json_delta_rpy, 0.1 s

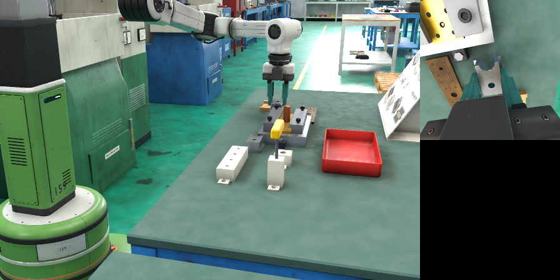R 699 199 58, 0 0 -100, -100 -2 0, 35. Base. Camera 911 -1238 398, -28 91 -31, 96 29 -1

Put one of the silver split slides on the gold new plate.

{"arm": {"position": {"x": -0.6, "y": -1.1, "z": 7.6}, "grip": 0.00}}
